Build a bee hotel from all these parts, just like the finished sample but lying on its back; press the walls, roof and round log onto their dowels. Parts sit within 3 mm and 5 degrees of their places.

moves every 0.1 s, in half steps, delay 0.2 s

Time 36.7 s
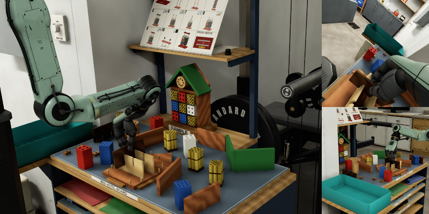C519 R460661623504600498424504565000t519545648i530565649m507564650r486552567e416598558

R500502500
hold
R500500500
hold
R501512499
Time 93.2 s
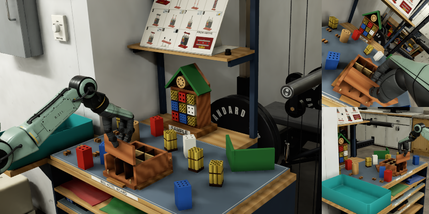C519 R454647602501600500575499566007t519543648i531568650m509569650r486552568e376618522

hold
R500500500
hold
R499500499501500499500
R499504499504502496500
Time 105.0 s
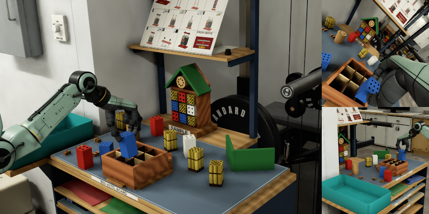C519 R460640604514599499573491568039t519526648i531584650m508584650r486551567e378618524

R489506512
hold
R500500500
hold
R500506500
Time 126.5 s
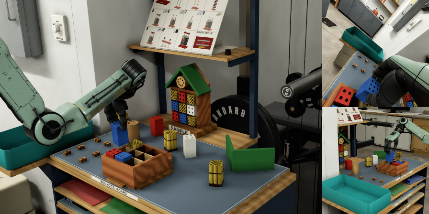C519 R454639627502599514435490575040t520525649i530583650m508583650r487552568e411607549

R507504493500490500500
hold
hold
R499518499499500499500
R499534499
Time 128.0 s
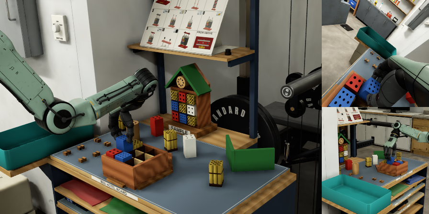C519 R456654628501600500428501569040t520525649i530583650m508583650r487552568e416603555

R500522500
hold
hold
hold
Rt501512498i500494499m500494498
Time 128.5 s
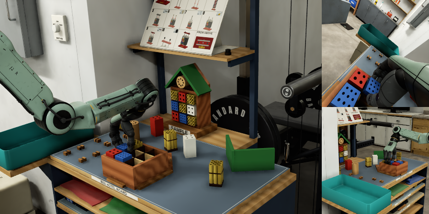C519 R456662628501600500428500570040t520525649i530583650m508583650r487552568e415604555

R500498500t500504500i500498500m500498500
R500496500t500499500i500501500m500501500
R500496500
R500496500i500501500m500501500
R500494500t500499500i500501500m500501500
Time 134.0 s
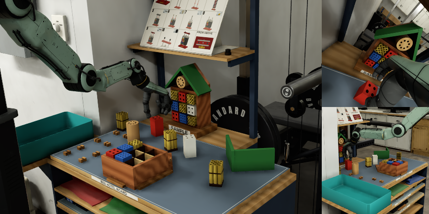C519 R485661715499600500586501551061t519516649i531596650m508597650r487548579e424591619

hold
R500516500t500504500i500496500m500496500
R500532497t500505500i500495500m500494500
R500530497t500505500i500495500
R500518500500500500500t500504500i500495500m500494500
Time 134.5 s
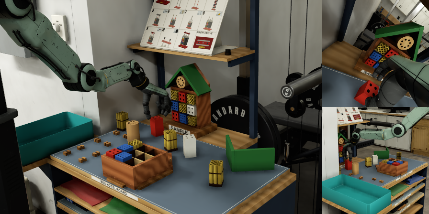C519 R485663715500600500586500551058t519518649i531594650m508595650r487548579e424591619

R500508500t500504500i500494500m500494500
Rt500504500i500494500m500494500
Rt500504500i500494500m500494500
Rt500500499i500494500m500494500
Rt500503499i500498499m500498499
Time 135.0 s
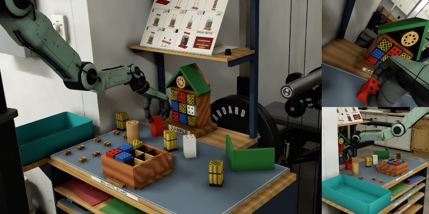C519 R485667714500600500586500551043t519524649i531585650m508585650r487548579e424590620

Rt501510498i500497499m500497498r500500498
Rt501517498i499496499m500496498r500500496
Rt501517497i499494499m499493498
Rt501516497i499492498r500500496
Ri499491498m499491497r500500497
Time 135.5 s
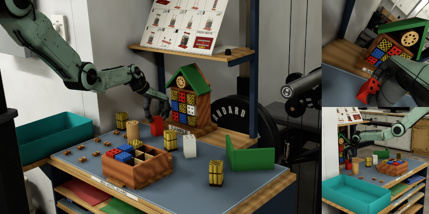C519 R485667714500600500586500551040t520525648i531584650m509584650r487548576e424590620

R499498499r500500497
R500484494r500501497
R498472487499498501500
R497468468497496500500r500501497
R495466449497496500500
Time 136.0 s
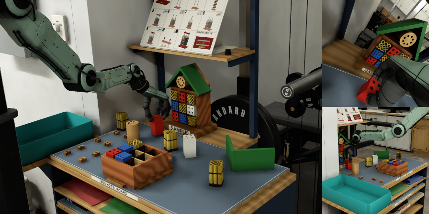C519 R485665714500600500586500551039t520525648i531584650m508584650r487549571e424591619

R493468439496496502500r500501498
R493470428496494502500
R491474415496492502500r500502499
R489474406493490502500
R489470397493490502500
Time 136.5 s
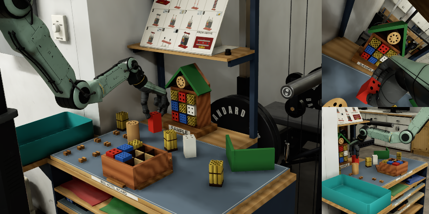C519 R483656697500600498583502555039t520525648i531584650m508584650r487550569e419602605

R488468394493490502500
R488470394493490502500
R490470393492490503500
R488470392492490503500
R487470393493490502500
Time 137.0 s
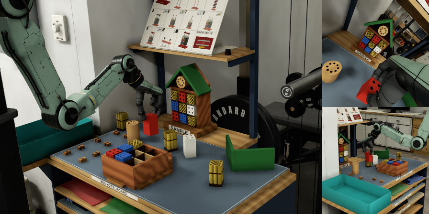C519 R480647668500600493578505563039t520525648i531584650m508584650r487552568e412612585

R487472393492490500500
R489480397492492500500
R490490407493492502500
R493500428494494503500
R497506453496496502500
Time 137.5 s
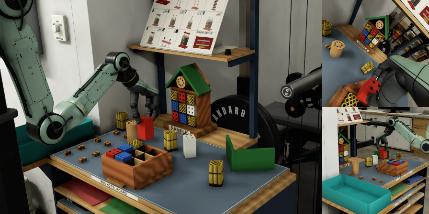C519 R476640639501599488571508570039t520525648i531584650m508584650r487552568e404617568

R499508477
R500504494497500500500
R500500500497500500500t500516497m500492498r500500499
hold
hold
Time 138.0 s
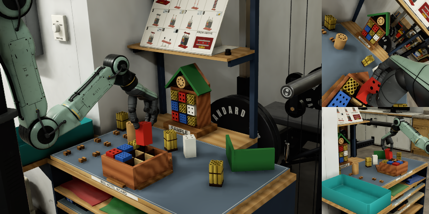C519 R475641630500599486569510571039t520525648i531584650m508584650r487552568e399618563

R500516500
R497536503503498500500
R496532507
R498514511
R500508508503500500500
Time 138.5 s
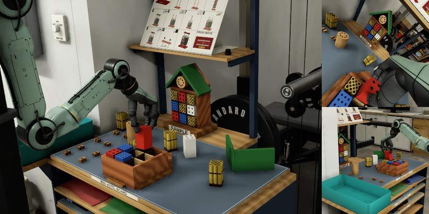C519 R475646631500599486569510572039t519525648i531583650m508584650r487552567e398618562

R501510499508500500500
R501518484516500501500
R502522474524500500500
R502536480520500499500
R500552492
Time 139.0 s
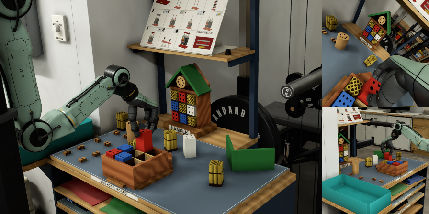C519 R475650630500600494569504573039t519525648i531583650m508583650r487552567e395618559

R499552499
R500540500
R500522500
R500508500
hold
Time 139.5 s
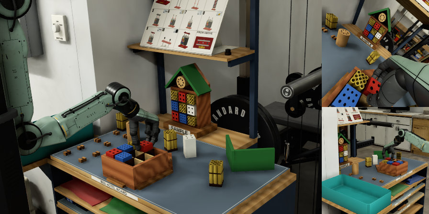C519 R475662629500600500569500573039t519525649i531583650m508583650r487552567e389618554

hold
R500500500t501510498i500495499m500495498
Rt500502500i500499500m500499500
R500498500t500499500i500501500m500501500
R500496500
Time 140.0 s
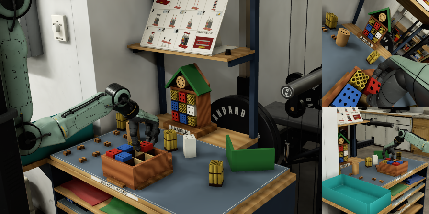C519 R475662629500600501569499573040t519525649i531583650m508583650r487552567e388618554

R500496500i500501500m500501500
R499494501t500499500i500501500m500501500
R499482507501500501500t500497500i500504500m500504500
R497472519503500503500t500493500i500508500m500509500r500498505
R487474553506500505500t501492500i500510500m500510500r500497507
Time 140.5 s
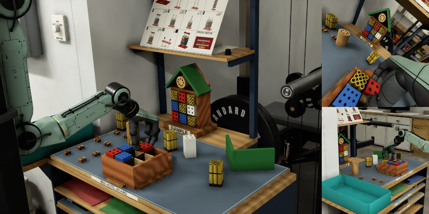C519 R475660629500600501569499573044t519522649i531585650m508586650r487552567e388618554

R475482586507500510500t501495500r500498509
R471492606509500511500t501499500r500499507
R471500614512500511500t500501500r500500505
R470502616513500512500
R468502617512500514500
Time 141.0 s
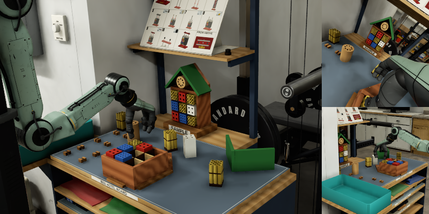C519 R468656653492599508569500572062t520516649i531596650m508596650r487549578e398618562

R468504617513500512500r500500501
R467504619513500512500
R467502619513500512500
R468502617513500512500
R470504616513502512500
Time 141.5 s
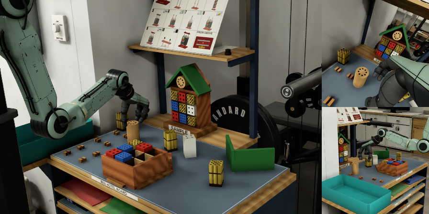C519 R460656683481597517569501572061t520516649i531596650m508596650r487549580e405616575

R470504616513502512500
R468504617513500512500
R468504615515500511500
R471506606515502511500
R476508594510502509500
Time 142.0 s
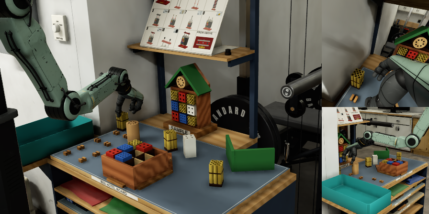C519 R450657717470591527569501573061t520516649i531596650m508596650r487549580e412608596

R483512566507502507500
R490514537506502503500
R498510514
R500500503503500500500
R501500499
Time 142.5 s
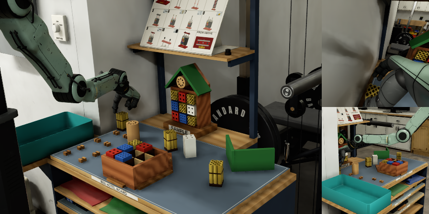C519 R444660736464587534569501572061t520516649i531596650m508596650r487549580e415599613

hold
R501506499t500502500i500498500m500497500
R500526497t500505500i500495500m500494500
R501544496i500495500
R501538496t500505500i500495500m500494500
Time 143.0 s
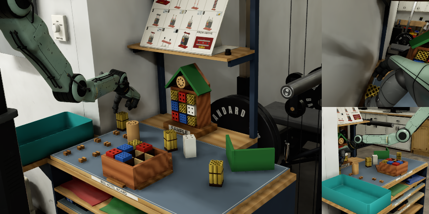C519 R445661736464587534569500572059t520517649i531595650m508595650r487549580e415599613

R501520499t500504500i500495500m500494500
Rt500504500i500495500m500494500
R500502500t500504500i500495500m500494500
R500500500t500504500i500495500m500494500
Rt500499500i500495500m500499499
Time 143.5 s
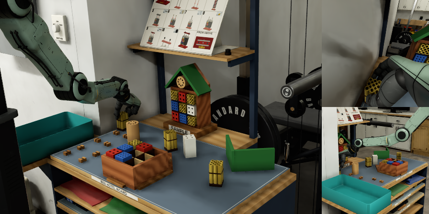C519 R445668735464587534569500572044t520523649i531586650m508585650r487549580e416597614

Rt500501500i500499500m500498499
Rt500508498i500498499m500496498r500500499
Rt501515497i499496498m500493498r500500496
Rt501518496i499493498m500491497
Rt501516497r500500496
Rr500500497
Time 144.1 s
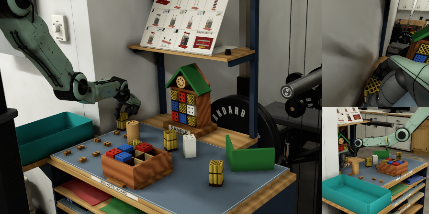C519 R445668735464587534569500572040t520524648i531584650m508583650r487549578e416597614

R500496500r500500497
R501484496r500501497
R502470489
R504458469r500501497
R506452452501498501500
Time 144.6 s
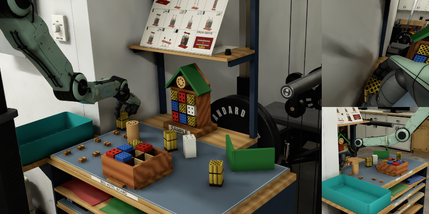C519 R445667735464587535569500572040t520525648i531583649m509583650r487549573e416598613

R508450444r500501497
R511450434503500500500
R512452424
R513454412501498501500
R516458400503498503500
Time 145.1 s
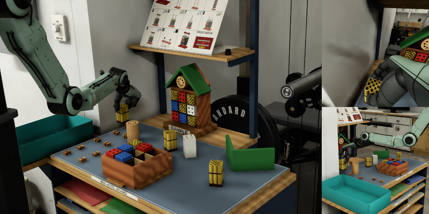C519 R447653722464586536569498572039t520525648i531583649m509583650r487551568e413607599

R519470390
R519484385501498501500
R518494383504498501500
R518496383
R519496385501500501500
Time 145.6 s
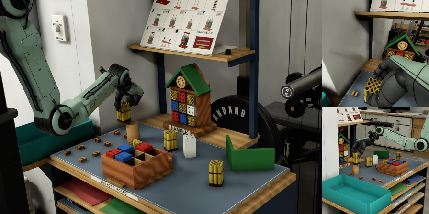C519 R452643690464585539569496572039t520525648i531583649m509583650r487551568e405616573

R519494385501500501500
R519496382501498501500
R519496385503498500500
R519496387503500500500
R519496387501500501500
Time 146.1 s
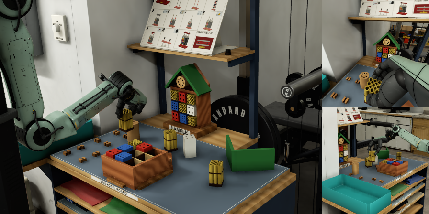C519 R457642661464584541569494572039t520525648i531583649m509583650r487551568e395618559

R518498392501498501500
R517500396501498501500
R517500396501500501500
R517498399501500501500
R517500399501498501500
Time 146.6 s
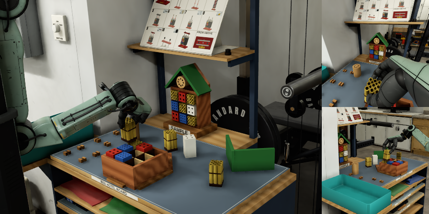C519 R462640630464582545569491571039t520525648i531583649m509583650r487551568e385618554

R517504402501498501500
R516508409
R513512433
R510512460499498501500
R505508483
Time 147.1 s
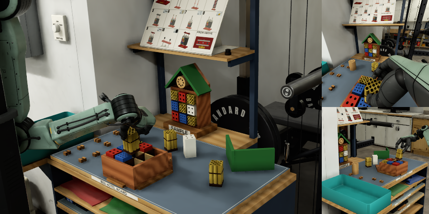C519 R466640603464581547570489571039t520525648i531583649m509583650r487551568e385618557

R501504496
R500502500500500500500
R500500500
R500502500
R501520501
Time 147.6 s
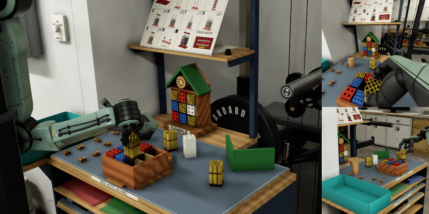C519 R467642598464580547569490571039t520525648i531583649m509583650r487551568e387618558

R500538503500498500500
R500530497
R501512490
R501510493497500500500
R500514503492500500500
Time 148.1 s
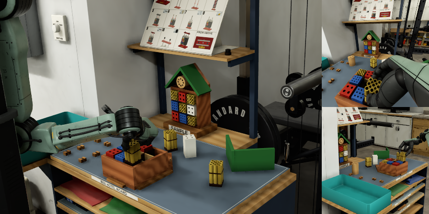C519 R468648598463580547568489572039t520525648i531583649m509583650r487551568e387618558

R501520517480500501500
R498528526475500501500
R497546519482500499500
R497560506t498516497m499492498r500501499
R497552500
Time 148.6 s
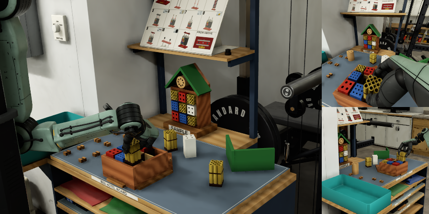C519 R468652599463585537568498573039t521525648i531583649m509583649r487551568e387618557

R499536499
R497522500
hold
hold
hold
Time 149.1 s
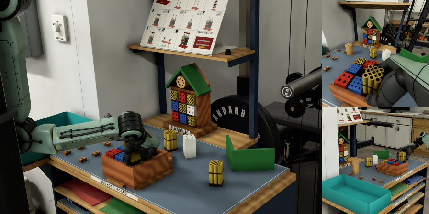C519 R468661600463586535568500573039t520525648i531583649m508583649r487552567e385618557

hold
hold
hold
hold
hold
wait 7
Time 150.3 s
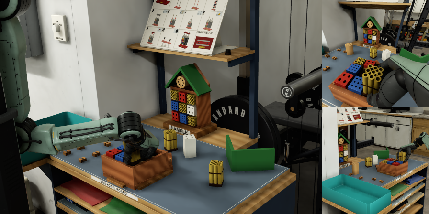C519 R468661600464586535568499573037t519526648i531582649m508582649r487552567e385618557

hold
R504496498
R515486495
R540484486t502514497
R564492475
R577512470499500501500
R577532470497500500500
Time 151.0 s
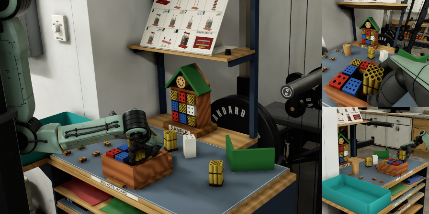C519 R474659598463586535569500573038t519526648i531583649m508583650r487552567e390618557

R568552473
R556566478
R542570484
R531566487
R517550494
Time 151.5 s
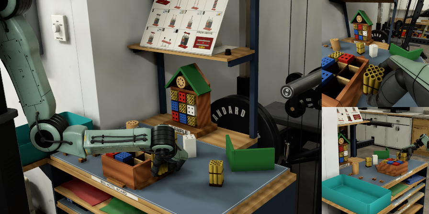C519 R493674590462586534568501573039t520525648i531583650m508583650r487552567e413616555

R507532498
R501514499
hold
R499506499497500500500
hold
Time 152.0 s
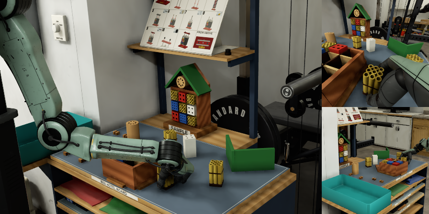C519 R496681589463587534568500573039t520525648i531583650m509583650r487552567e416615554

R500500500500500500500
hold
hold
hold
R500500500
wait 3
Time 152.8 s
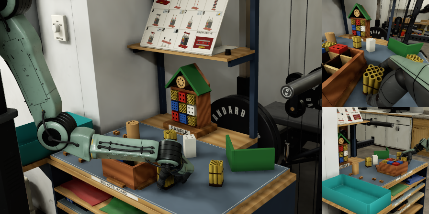C519 R496681589463587534568500573039t520525648i531583650m509583650r487552567e416616554

hold
R500500500
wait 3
Rt501509499i500496500m499496500
Rt500501500i500499500m500499500
Rt500499500i500501500m500501500
hold
Rt500500499i500501500m500502500
Ri500502500m500502500
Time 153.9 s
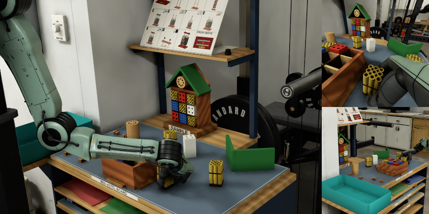C519 R496681589463587534568500573042t520523649i531584650m508583650r487552567e416616554

Rt500496500i500505500m500506500
Rt500492500i500509500m500513500r500498505
Rt500492501i500509500m500515500r500497508
Rt500497501m500513500r500498509
Ri500503500m499509500r500499507
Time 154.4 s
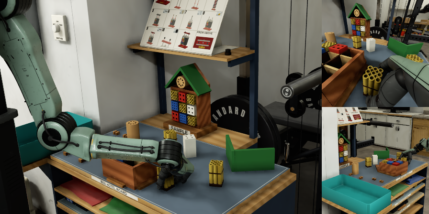C519 R496681589463587534568500573056t520517648i531591650m509592650r487550570e416616554

hold
R500496500m499502500r500499502
R500488500499502501500m500499500r500500501
R500470500m500495500r500500501
R500444500m501494500
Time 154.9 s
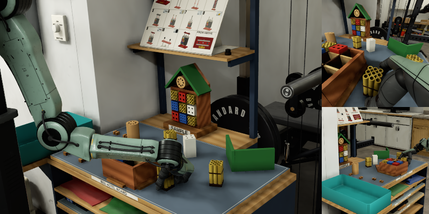C519 R496681589463587534568501573065t520516649i531596650m508603649r487548579e416616554

R499428501496500496500
R496424504488500486500
R493434507481500480500
R489458509473498473500
R491480510470498467500
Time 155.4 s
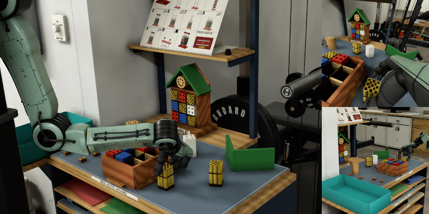C519 R496664589470591528569501572062t520516649i531596650m509597649r487549580e408617556

R492494512472500469500
R492502509476500473500
R494506503482500481500
R499504501491500489500
R500502503497500494500
